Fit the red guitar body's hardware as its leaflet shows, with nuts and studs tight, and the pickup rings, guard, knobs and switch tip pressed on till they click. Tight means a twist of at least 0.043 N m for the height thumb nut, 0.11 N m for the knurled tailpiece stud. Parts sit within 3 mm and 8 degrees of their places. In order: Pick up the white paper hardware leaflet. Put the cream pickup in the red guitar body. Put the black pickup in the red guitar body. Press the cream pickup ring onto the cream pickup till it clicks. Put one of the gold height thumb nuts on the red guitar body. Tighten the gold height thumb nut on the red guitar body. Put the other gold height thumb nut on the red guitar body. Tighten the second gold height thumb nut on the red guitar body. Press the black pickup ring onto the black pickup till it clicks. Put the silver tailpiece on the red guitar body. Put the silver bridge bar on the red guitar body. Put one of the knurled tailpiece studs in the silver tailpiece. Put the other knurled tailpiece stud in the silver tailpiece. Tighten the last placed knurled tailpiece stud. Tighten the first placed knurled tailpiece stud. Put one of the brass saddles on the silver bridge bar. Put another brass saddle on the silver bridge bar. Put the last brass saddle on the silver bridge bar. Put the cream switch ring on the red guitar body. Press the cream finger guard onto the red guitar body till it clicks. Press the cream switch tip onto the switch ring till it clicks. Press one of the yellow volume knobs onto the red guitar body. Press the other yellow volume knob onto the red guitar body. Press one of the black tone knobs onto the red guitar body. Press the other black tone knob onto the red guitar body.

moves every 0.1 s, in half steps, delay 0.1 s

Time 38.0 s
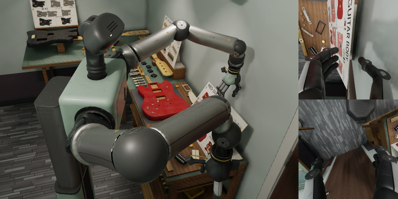C536 R552676377500600500508500600126t500425645i523574647m500574647r477574647e493588332 L611701542500600500597500525050t500535645i523467647m500467647r477467647e536611546

R499500498 L497498499
L496498498
L496498498
hold
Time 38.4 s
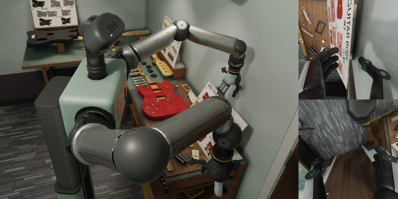C536 R552676377500600500508500600126t500425645i523574647m500574647r477574647e493588332 L611701542500600500597500525050t500535645i523467647m500467647r477467647e537611546

hold
L489514509
L483532518
L485546514
L493548504e510540505
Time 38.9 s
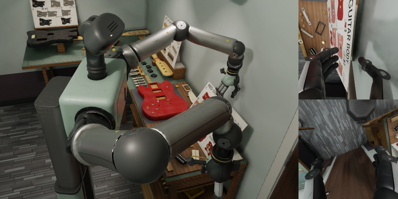C536 R552676376500600500508500600126t500425645i523574647m500574647r477574647e493588332 L610703543500600500597500525050t500535645i523467647m500467647r477467647e536612548

L497544499e515540497
L497536499e513528494
L496520498e508516495
hold
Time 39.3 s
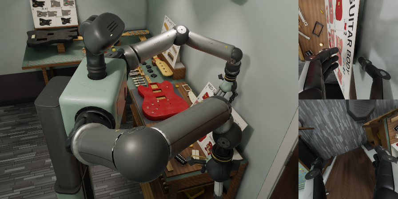C536 R552676377500600500508500600126t500425645i523574647m500574647r477574647e493588332 L609714544500600500597500525050t500535645i523467647m500467647r477467647e537619550

R496498501
hold
Lt500498500i500502500m500502500r500502500
Lt500495500i500505500m500505500r500505500
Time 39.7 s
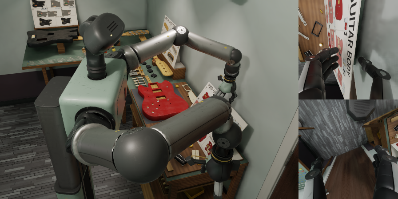C536 R552676377500600500508500600126t500425645i523574647m500574647r477574647e493588332 L609715544500600500597500525050t500535645i523467647m500467647r477467647e537619551

Lt500495500
Lt500495500i500505500m500505500r500505500
Lt500495500i500505500m500505500r500505500
Lt500495500i500505500m500505500r500505500
